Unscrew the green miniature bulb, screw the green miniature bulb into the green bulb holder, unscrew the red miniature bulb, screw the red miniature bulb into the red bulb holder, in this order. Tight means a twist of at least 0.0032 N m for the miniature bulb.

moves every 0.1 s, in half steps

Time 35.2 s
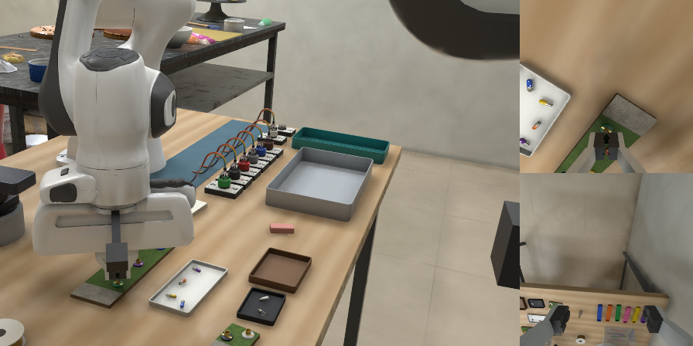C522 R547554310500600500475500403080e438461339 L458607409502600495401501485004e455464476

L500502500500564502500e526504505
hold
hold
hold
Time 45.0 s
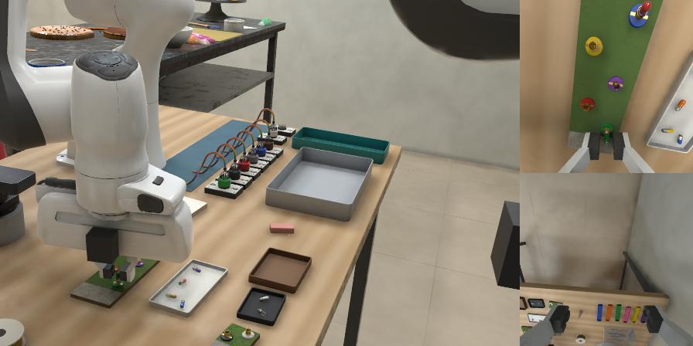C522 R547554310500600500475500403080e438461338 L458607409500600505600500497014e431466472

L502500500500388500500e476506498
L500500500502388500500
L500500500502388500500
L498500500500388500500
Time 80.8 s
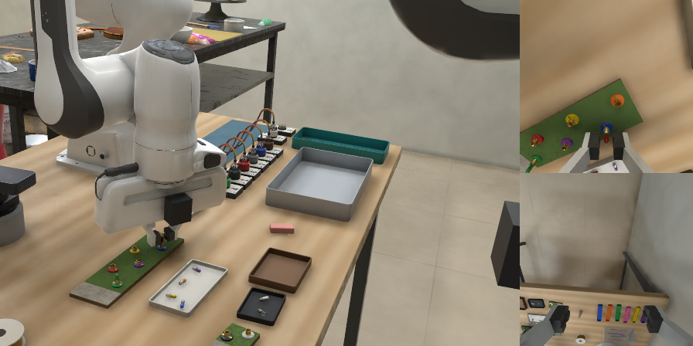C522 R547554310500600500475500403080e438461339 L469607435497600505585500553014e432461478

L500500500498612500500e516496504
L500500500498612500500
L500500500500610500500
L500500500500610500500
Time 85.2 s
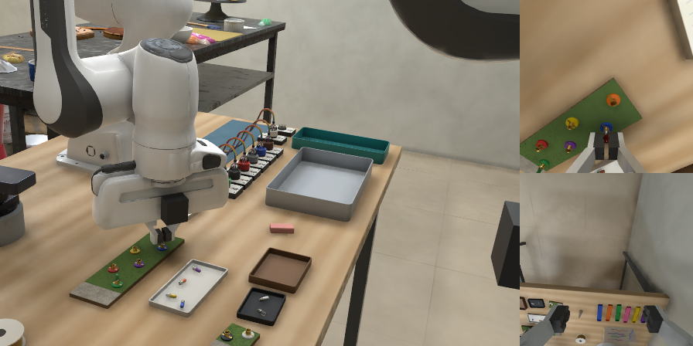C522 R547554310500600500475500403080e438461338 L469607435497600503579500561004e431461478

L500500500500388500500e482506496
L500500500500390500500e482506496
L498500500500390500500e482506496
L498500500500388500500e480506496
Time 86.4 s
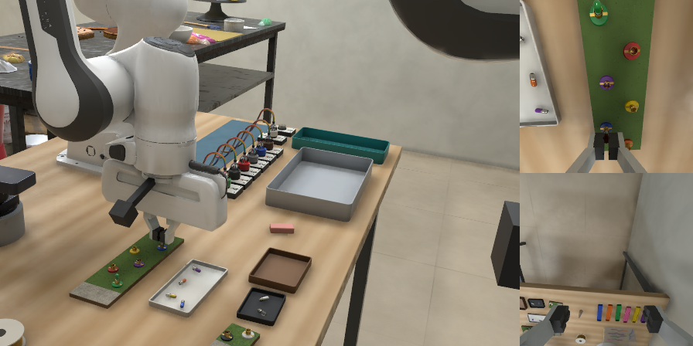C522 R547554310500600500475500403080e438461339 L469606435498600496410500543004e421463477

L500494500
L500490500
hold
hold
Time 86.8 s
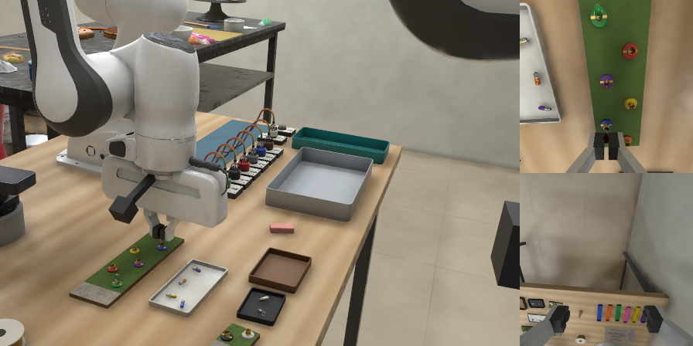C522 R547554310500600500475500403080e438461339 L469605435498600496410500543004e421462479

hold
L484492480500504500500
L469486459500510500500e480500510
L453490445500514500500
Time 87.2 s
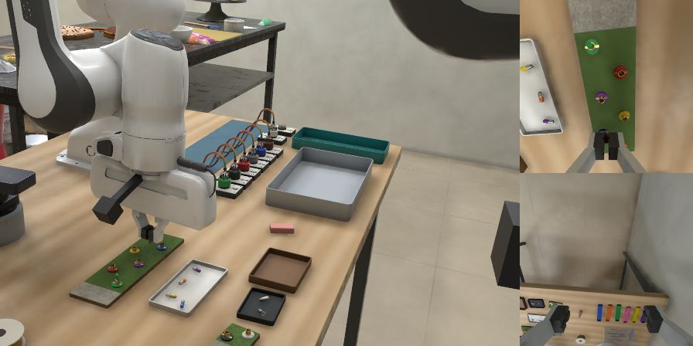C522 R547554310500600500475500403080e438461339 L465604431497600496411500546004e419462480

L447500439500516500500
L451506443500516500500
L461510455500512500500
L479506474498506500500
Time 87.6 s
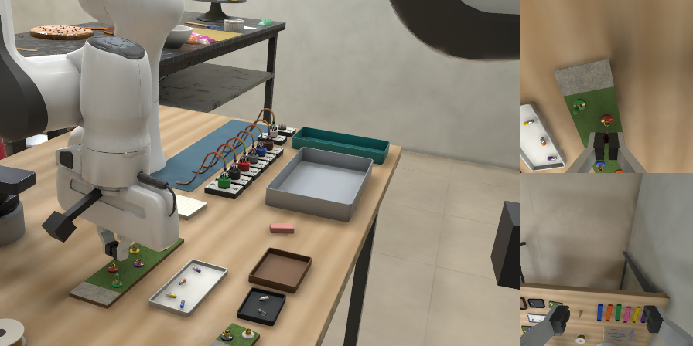C522 R547554310500600500475500403080e438461339 L454605418498600497417500556004e413466478

hold
hold
hold
L500502500
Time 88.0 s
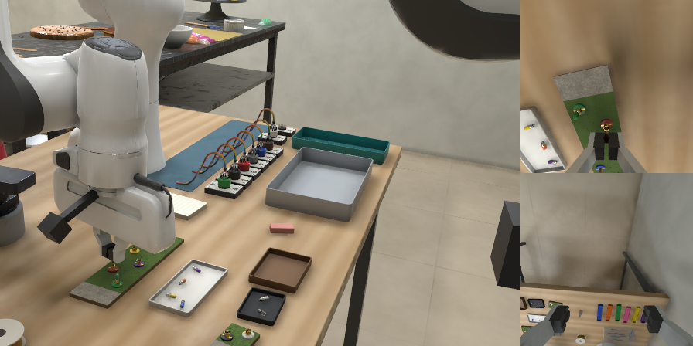C522 R547554310500600500475500403080e438461339 L454605418497600496417500556004e413466477

L500504500
L500504500
L500504500
L500506500
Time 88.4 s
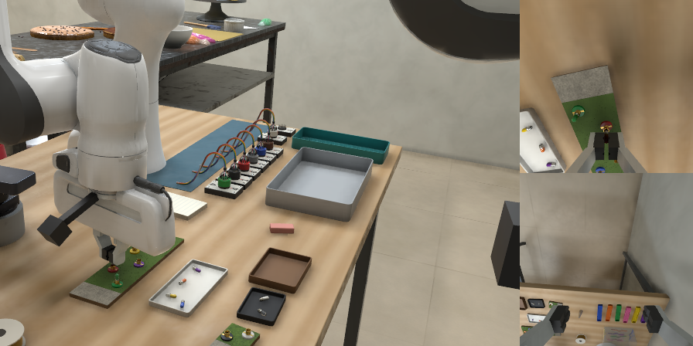C522 R547554310500600500475500403080e438461339 L454606418497600496417500556004e413467477

hold
L500504500
L502502500500508500500
L502502500500550500500e510498498
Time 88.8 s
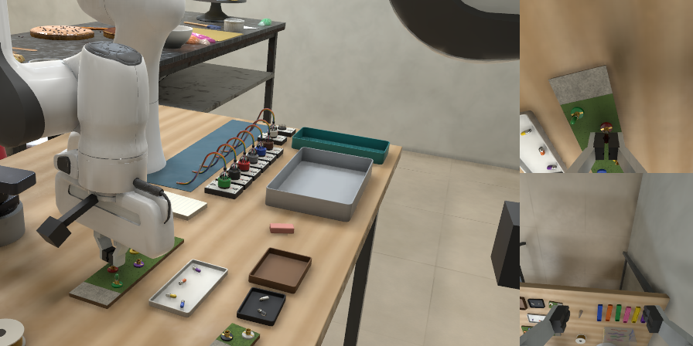C522 R547554310500600500475500403080e438461339 L454606418497600497422500562004e413467476

L500502500500594500500e520494496
L500502500500610500500e524494496
L500502502500612500500e526494497
L500502502500614500500e524494498
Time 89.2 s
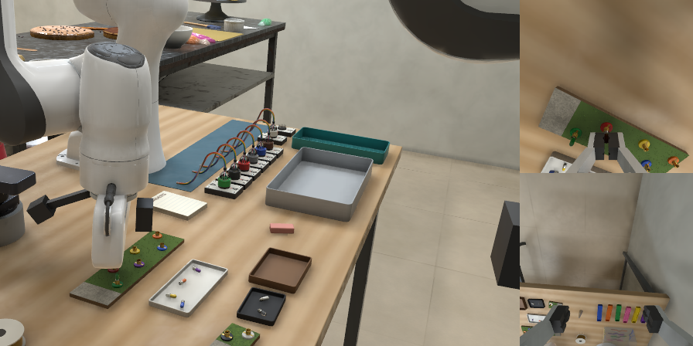C522 R547554310500600500475500403080e438461339 L454607418495600500495500600004e418466476

L500502500500614500500e524494498
L500502500500612500500e522496498
L500502500500612500500
L500502502500612500500
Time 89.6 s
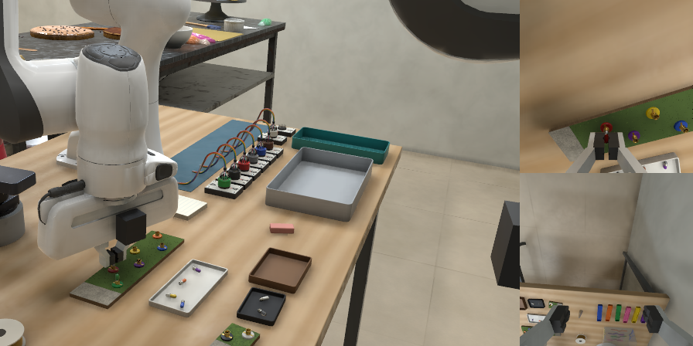C522 R547554310500600500475500403080e438461339 L454607418497600503567500575004e424464475

L500502500500612500500
L500502500500612500500
L500502500500612500500e516498500
L500502500500612500500e514498500
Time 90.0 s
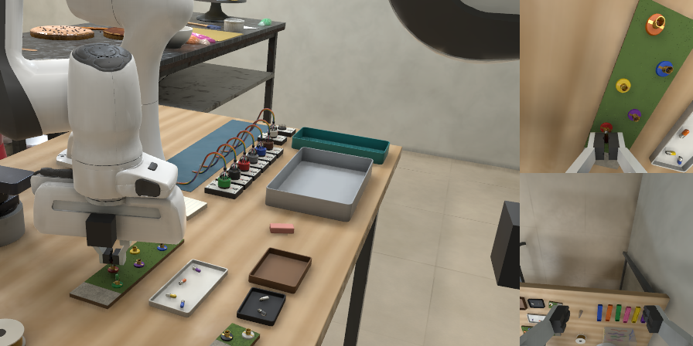C522 R547554310500600500475500403080e438461339 L454607418500600505600500496004e429463476

L500502500500612500500
L500502500500612500500
L500502500500612500500
L500502500500612500500
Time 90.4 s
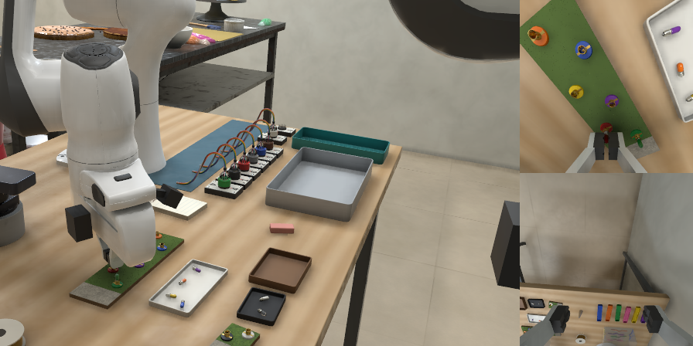C522 R547554310500600500475500403080e438461339 L454607418505600503551500414004e434462476

L500502500500614502500e528498503
L500502502500614502500
L500502502500612500500
L500502500500612500500
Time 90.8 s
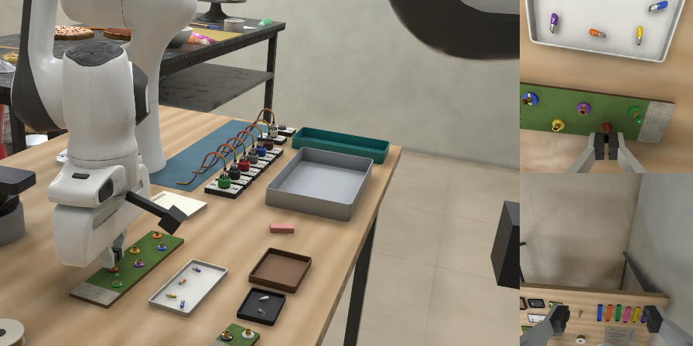C522 R547554310500600500475500403080e438461339 L454607418505600498466500406004e441461477

L500502500500612502500
L500502500500612502500
L500502500500612500500e538502505
L500502500500612500500e538504505
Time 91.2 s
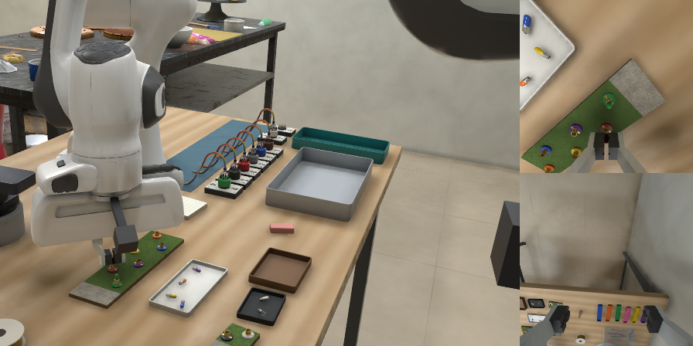C522 R547554310500600500475500403080e438461339 L454607418503600495410500457004e449462478

L500502500500604502500e540504507
L500502500500562502500e528504505
L500502500500520500500
hold
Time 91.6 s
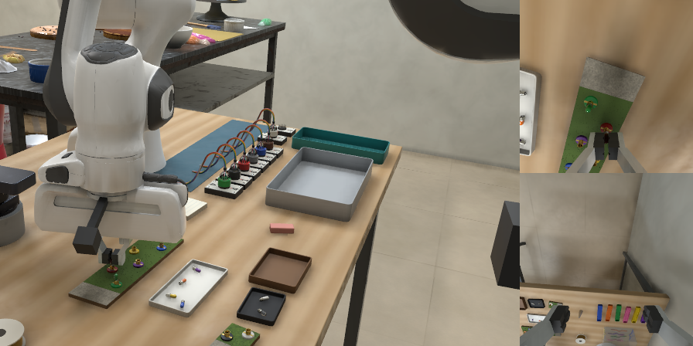C522 R547554310500600500475500403080e438461339 L454607418500600495400500507004e455462479

hold
L502502502500498500510
hold
hold
hold
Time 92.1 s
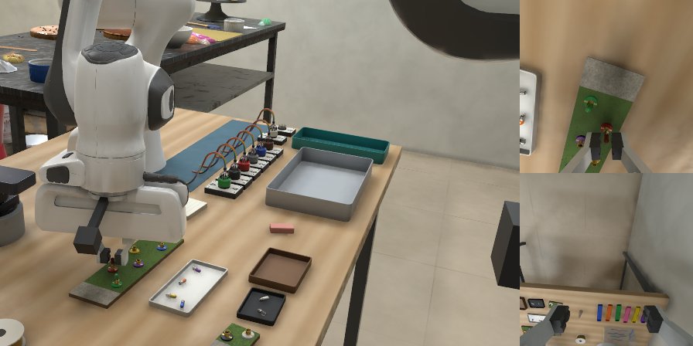C522 R547554310500600500475500403080e438461339 L454607418500600495400500506014e455462479

L500500498500490500500
L500498498500450500500
L498498500500408500500
L498500500500388500500
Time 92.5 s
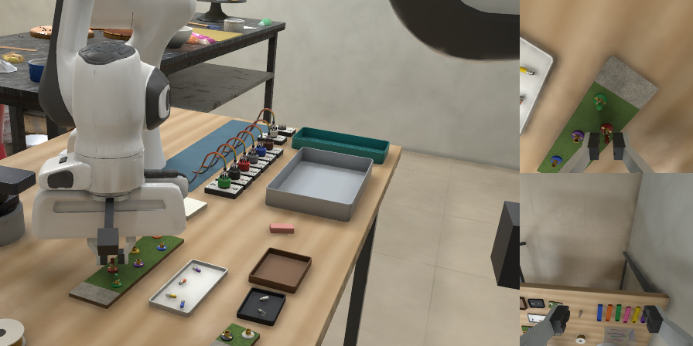C522 R547554310500600500475500403080e438461339 L454607418501600495405500469014e451462478

L500500500500386500500
L500500500500386500500e454498493
L500500500500388500500
L498500500502388500500
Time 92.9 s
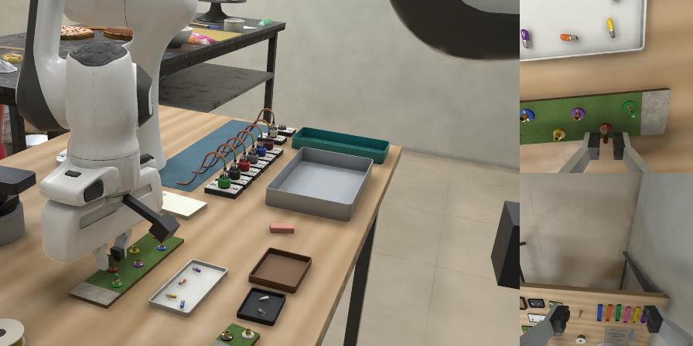C522 R547554310500600500475500403080e438461338 L454607418504600498464499407014e442462477

L500500500502388498500
L498500500500388498500
L500500500500388498500e462504497
L500500500500388500500e464504497
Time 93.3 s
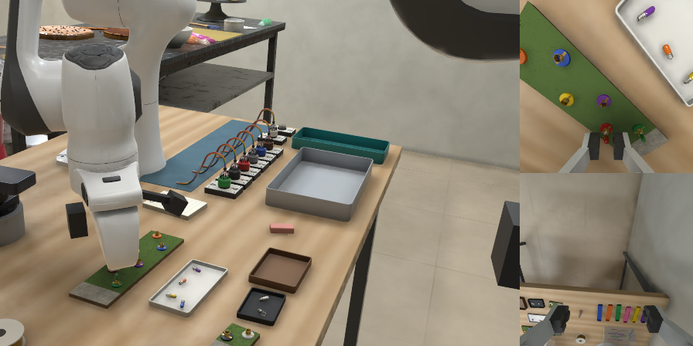C522 R547554310500600500475500403080e438461338 L454607418504600502550500413014e435462476

L500500498500388500500
L500500500502388498500
L498500500502388500500
L500500500500388500500e474506497
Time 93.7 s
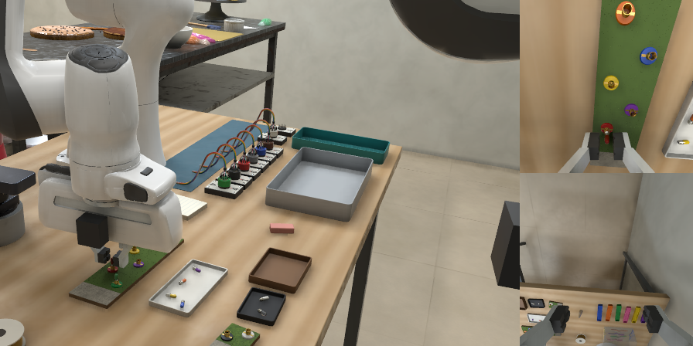C522 R547554310500600500475500403080e438461338 L454607418500600505599500484014e429463475

L502500500500388498500e472506497
L498500500500390500500e474506499
L500500500500388500500
L500500500502388500500
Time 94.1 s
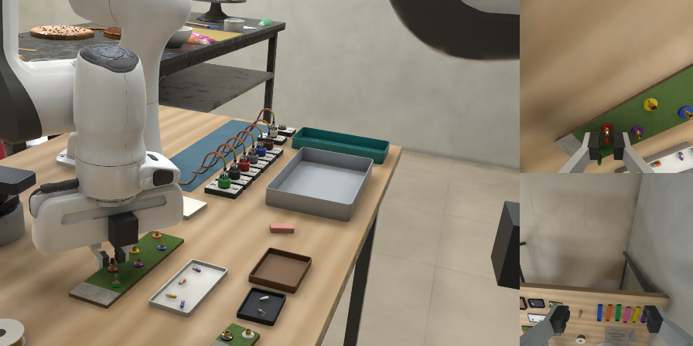C522 R547554310500600500475500403080e438461338 L454607418497600503582500557014e424464475

L500500500502388500500
L500500500500388500500
L500500500500388500500e472508501
L500500500500390500500e468508501
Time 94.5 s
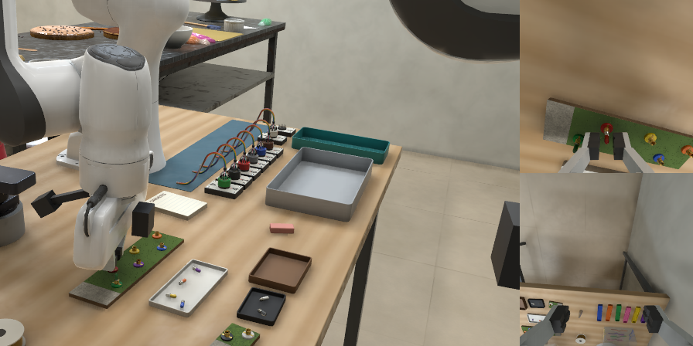C522 R547554310500600500475500403080e438461338 L454607418495600500508500600014e419466475

L498500500500390500500e472508501
L500500500500388500500e474508501
L500500500500396500500e474508501
L500500500500436500500
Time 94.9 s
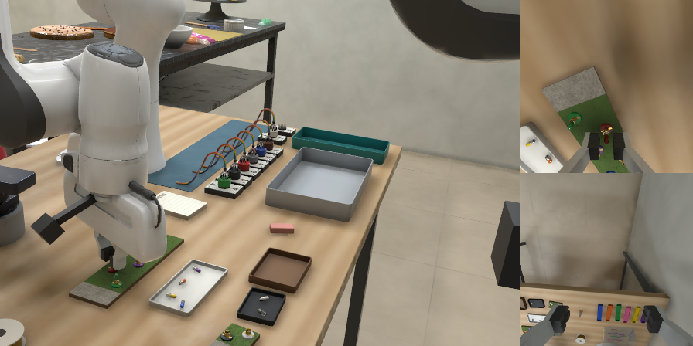C522 R547554310500600500475500403080e438461338 L454607418497600496422500563014e413467476

L500500500
hold
hold
L500500500500502500495
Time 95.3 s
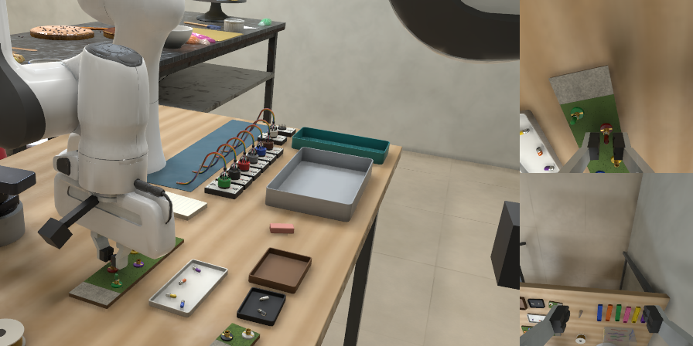C522 R547554310500600500475500403080e438461339 L454607418497600496417500556014e412468476

hold
L500500500500500500495
L500500500500500500497
hold
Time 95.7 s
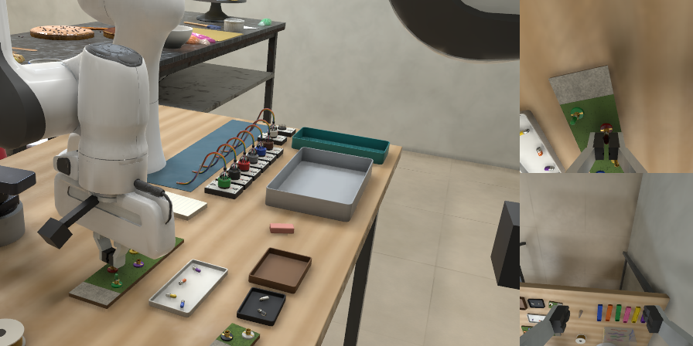C522 R547554310500600500475500403080e438461339 L454607418497600496417500556005e412468476

L500500500500500500497
L500500500500508500500
L500500500500548500500
L500500500500592500504
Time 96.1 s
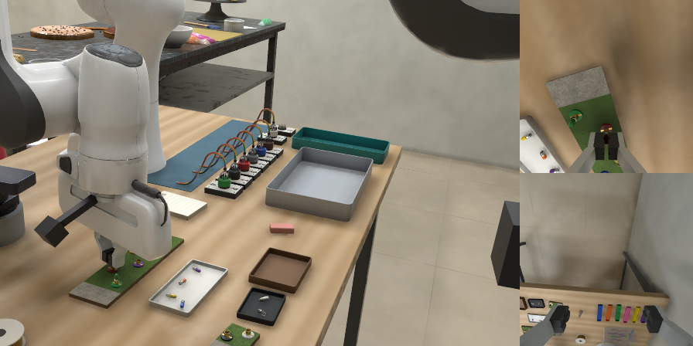C522 R547554310500600500475500403080e438461339 L454607418496600497428500569004e414467476

L500502500500610500500e524494496
L500500500500612500500e520494498
L498500500500612500500e520494498
L500502500500612500500
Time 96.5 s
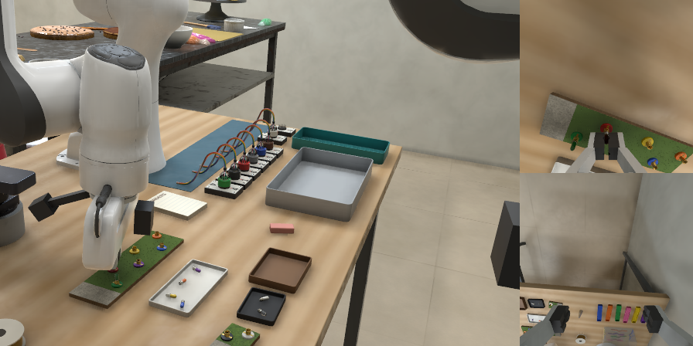C522 R547554310500600500475500403080e438461339 L454607418495600500496500600004e419466475

L500500500500612500500
L500500500500612500500
L500502502500612500500e518496500
L500500502500612500500e516496500
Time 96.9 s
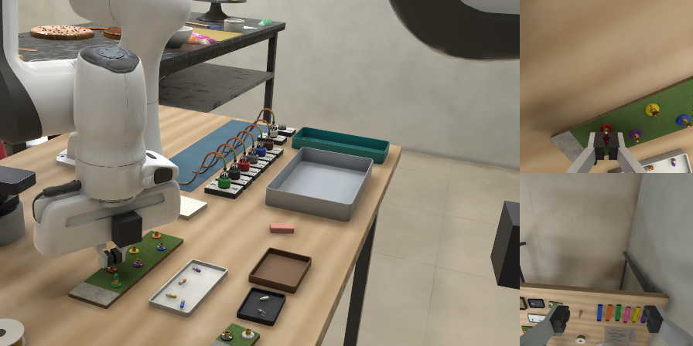C522 R547554310500600500475500403080e438461339 L454607418497600504582500558004e425464475

L500500502500612500500e518496500
L502502500500612500500
L502500500498612500500
L500500500498612500500
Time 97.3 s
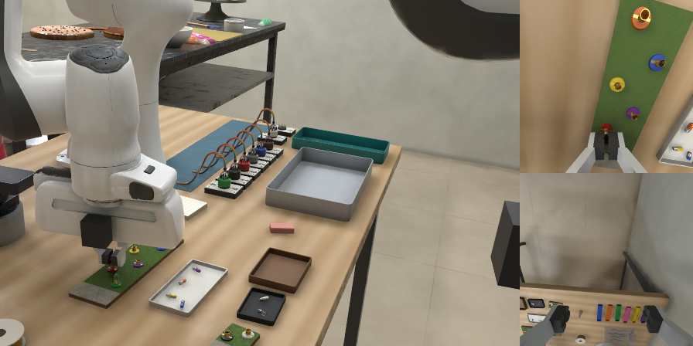C522 R547554310500600500475500403080e438461339 L454607418502600505596500474004e429463476

L500500498500612500500
L500500500500612500500e522498500
L502500500500610502500e524498502
L500500500500610500500
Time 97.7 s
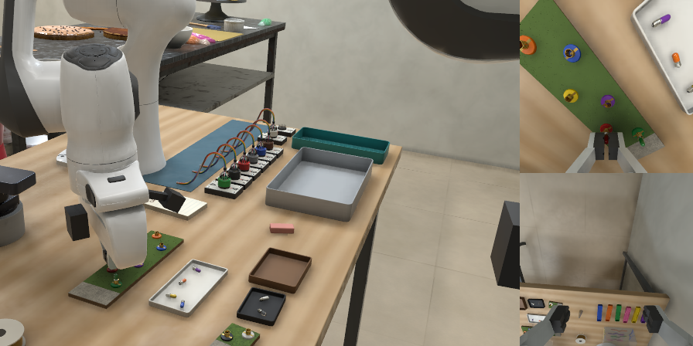C522 R547554310500600500475500403080e438461339 L454607418504600502541500409004e435462476

L500500500500612500500
L500500500500612500500
L502500500500612502500
L500500500500612502500
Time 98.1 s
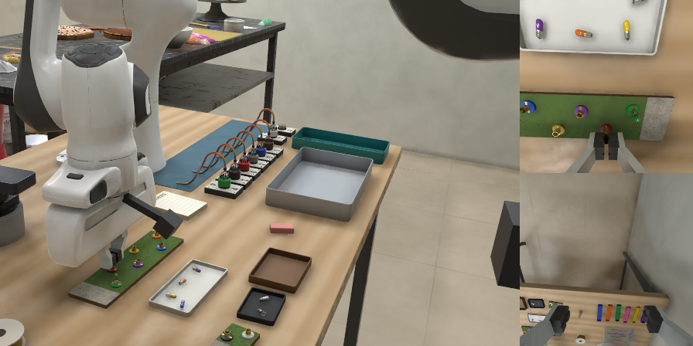C522 R547554310500600500475500403080e438461339 L454607418505600498465500406004e443462477

L500500500500612502500e538502505
L500502500500612502500
L500502500500610500500
L502500500500602500500
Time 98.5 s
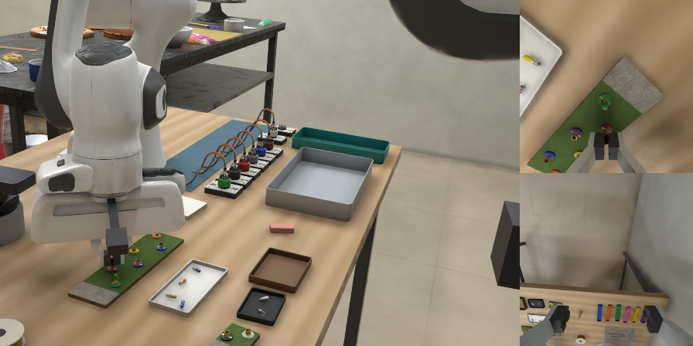C522 R547554310500600500475500403080e438461339 L454607418502600495403500477004e451462478

L502500500500564502500
L502500500500520502500
hold
hold
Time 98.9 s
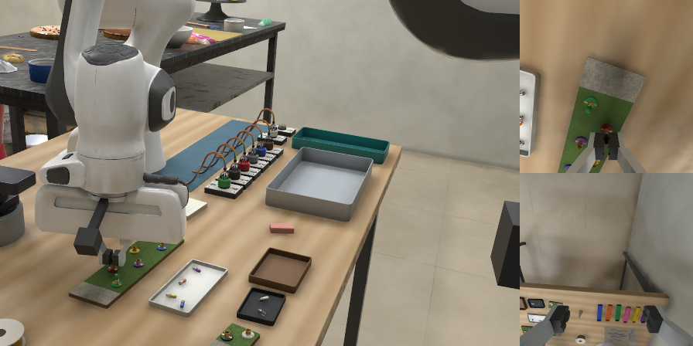C522 R547554310500600500475500403080e438461339 L454607418499600495400500506004e456462479

L500500500500500500510
hold
hold
hold
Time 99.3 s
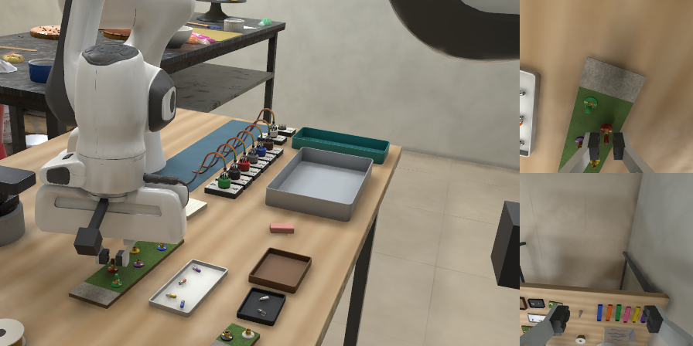C522 R547554310500600500475500403080e438461339 L454607418499600495400500506014e456462479

L500500500500472500500
L500500500500426500500
L500500500502396500500e452496491
L500500500500386500500
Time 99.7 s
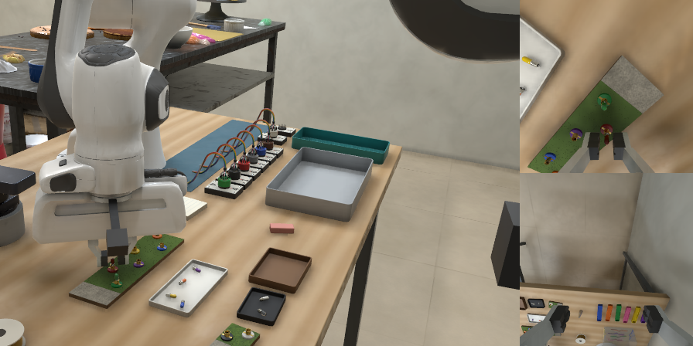C522 R547554310500600500475500403080e438461338 L454607418501600496409499459014e450462478

L498498500500386498500
L500498500500388498500
L500498498500388498500
L500500500500388500500
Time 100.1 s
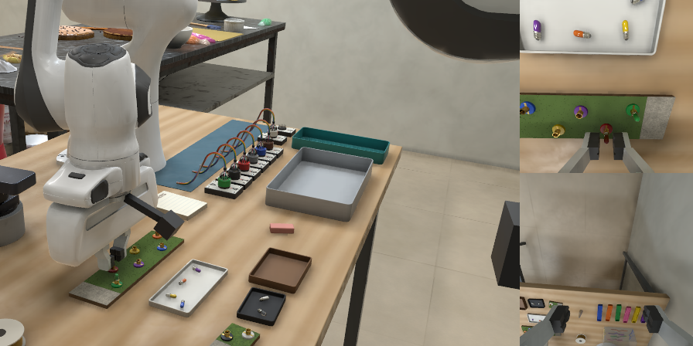C522 R547554310500600500475500403080e438461338 L454607418504600499475500403014e441462477

L500500500500388500500e460502495
L500500500502388498500
L498500498502388498500
L500500500500388498500
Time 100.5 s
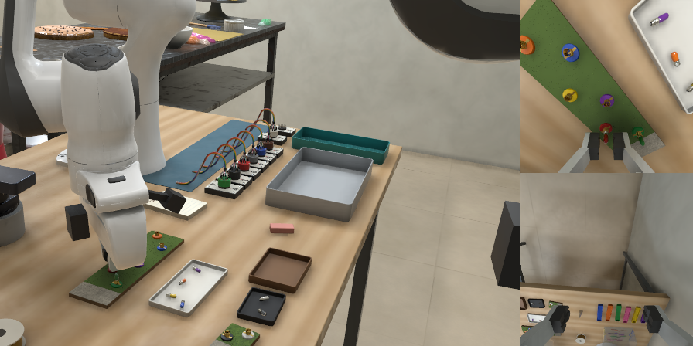C522 R547554310500600500475500403080e438461338 L454607418504600503559500419014e434462476

L500500500500388500500
L500500500500388500500e472506497
L500500500500388498500e470506497
L498500500500388500500e472506497
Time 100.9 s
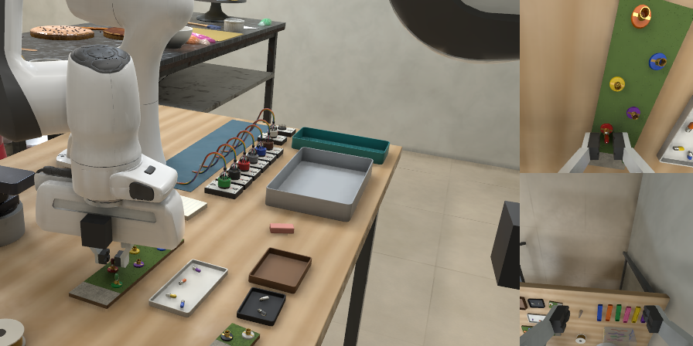C522 R547554310500600500475500403080e438461338 L454607418500600505600500494014e428463475

L500500500500388500500
L500500500502388500500
L500500500502388500500
L500500500500388500500
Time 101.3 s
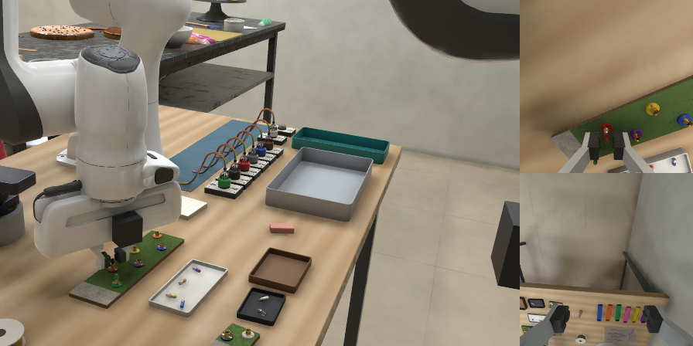C522 R547554310500600500475500403080e438461338 L454607418496600503567500574014e423465475

L500500500500390500500e474508499
L500500500500390500500e470508499
L500500500500388500500e474508499
L500500500500388500500e474508501
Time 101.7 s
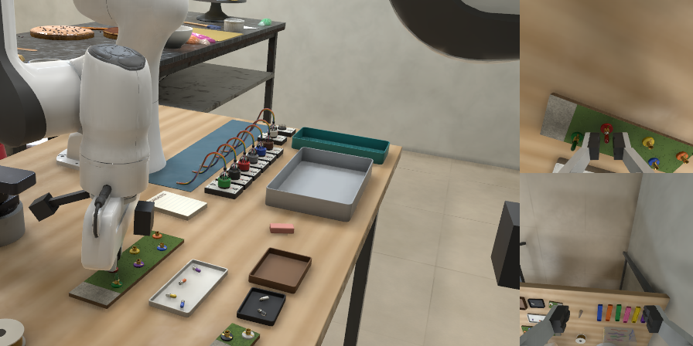C522 R547554310500600500475500403080e438461338 L454607418495600499486500599014e418466475

L500502500500388500500
L500500500500388500500
L500500500500414500500
L500500500500462500500
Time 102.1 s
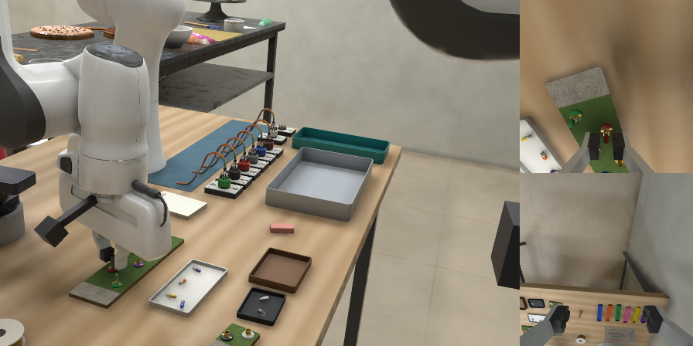C522 R547554310500600500475500403080e438461338 L454607418497600496419500559014e413468475

hold
L500498500500502500500
L500500500
hold
L500500500500500500495
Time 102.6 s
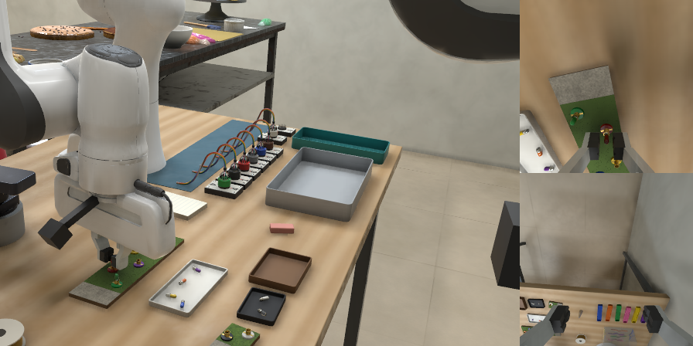C522 R547554310500600500475500403080e438461339 L454607418497600496417500556014e413468475

L500500500
L500500500500500500497
hold
L500500500500502500497
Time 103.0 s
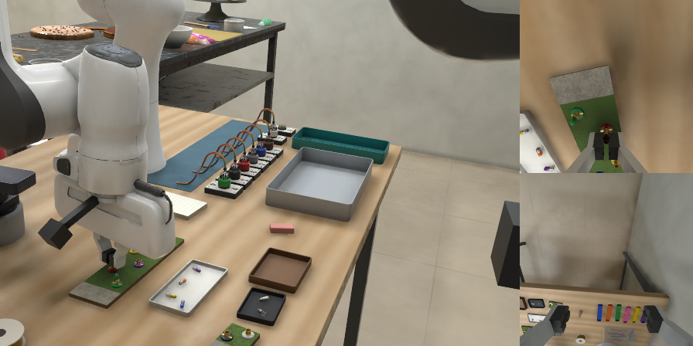C522 R547554310500600500475500403080e438461339 L454607418497600496417500556005e413468475

hold
hold
L500500500500498500504
L500500500500526500500e500500500
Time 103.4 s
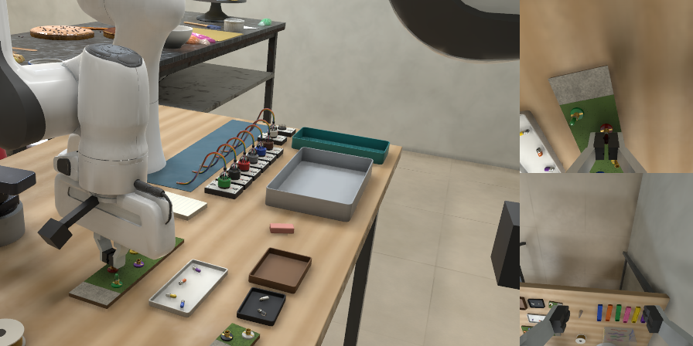C522 R547554310500600500475500403080e438461339 L454607418497600496417500556004e413468475

L500500500500574500500e512496498
L500500500500604500500e524492496
L500500500502612500500e526492497
L500500500502612500500e524492498
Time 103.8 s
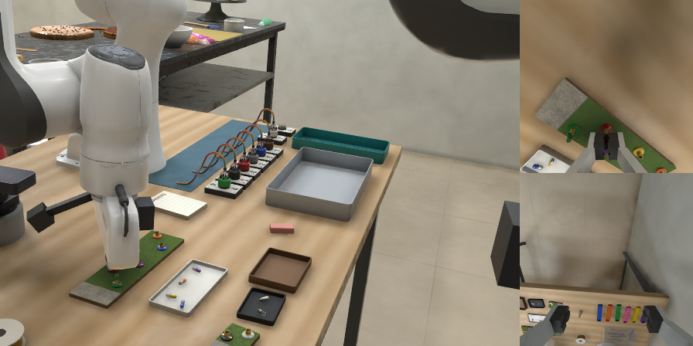C522 R547554310500600500475500403080e438461339 L454607418495600499474500597004e417466475

L500500500500612500500e524494498
L500500500498612500500e524494498
L500500502500612500500e522494500
L500500500500612500500e520494500
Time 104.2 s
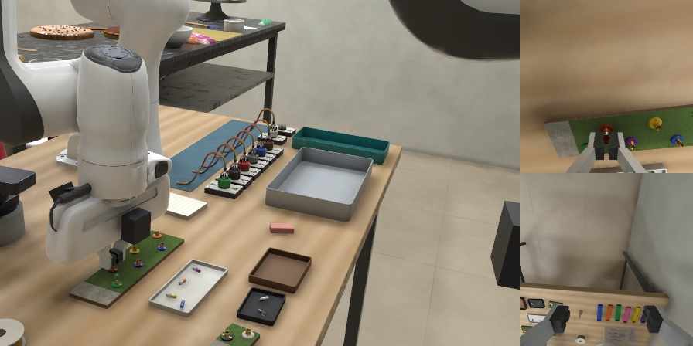C522 R547554310500600500475500403080e438461339 L454607418496600503558500581004e422465475

L500500500500612500500
L500500500500610500500
L500500500500610500500
L500500500500612500500
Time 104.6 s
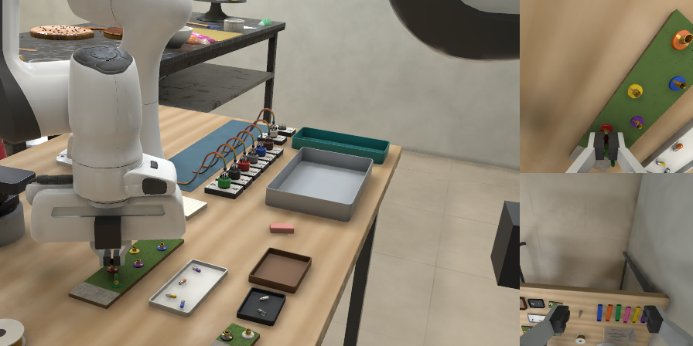C522 R547554310500600500475500403080e438461339 L454607418500600505600500507004e427464475

L500500500500612500500e520496500
L500500500500612502500e520496502
L500500500500612502500e524496502
L502500500498612500500e528496503
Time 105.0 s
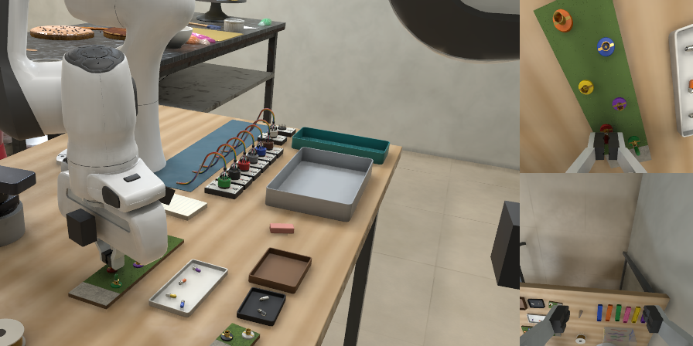C522 R547554310500600500475500403080e438461339 L454607418504600504568500427004e432463476

L500500500498612500500e530496503
L500500500500612500500e532496503
L500500500500610500500e534498503
L502500500500610502500e538498503
